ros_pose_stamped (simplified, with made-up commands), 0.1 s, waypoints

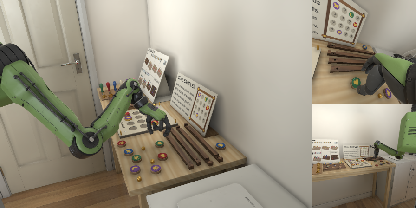R 465 -431 67, 0 0 -100, 29 -96 0, 46, tips 15 16 124, 24 77 126, 7 78 126, -10 40 66. Base. Camera -230 -954 561, 74 56 -39, 58 -81 -7
pose: {position: {x: 0.4652, y: -0.4306, z: 0.0669}, orientation: {x: -0.989, y: -0.147, z: 0.001, w: 0.001}}
gripper: {position: 0.0464}
thumb: {thumb_x: 0.0149, thumb_y: 0.0162, thumb_z: 0.1244}
index: {index_x: 0.0239, index_y: 0.0775, index_z: 0.1257}
middle: {middle_x: 0.0068, middle_y: 0.0777, middle_z: 0.1256}
ring: {ring_x: -0.0101, ring_y: 0.0402, ring_z: 0.0657}
base: {forward: 0.0000, left: 0.0000, turn_left: 0.000}

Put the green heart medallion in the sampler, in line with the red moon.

pose: {position: {x: 0.4638, y: -0.4319, z: 0.0569}, orientation: {x: -0.989, y: -0.148, z: 0.003, w: 0.000}}
gripper: {position: 0.0475}
thumb: {thumb_x: 0.0145, thumb_y: 0.0155, thumb_z: 0.1244}
index: {index_x: 0.0238, index_y: 0.0786, index_z: 0.1258}
middle: {middle_x: 0.0068, middle_y: 0.0778, middle_z: 0.1256}
ring: {ring_x: -0.0102, ring_y: 0.0405, ring_z: 0.0656}
base: {forward: 0.0000, left: 0.0000, turn_left: 0.001}
